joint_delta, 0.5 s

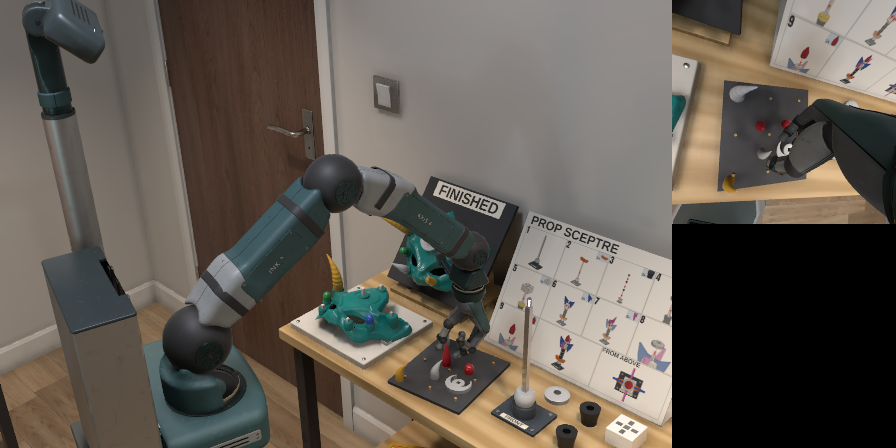R joints -2 46 88 46 18, 583 43 853, -58 17 -80, 77 -22 -60, 16, tips 15 25 124, 16 69 126, 6 43 74. Torso joints 613. Base. Camera -229 -1191 1906, 38 81 -46, 89 -45 -6

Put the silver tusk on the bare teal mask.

R502508499495500500t500500500i500500500m500500500 B500500500
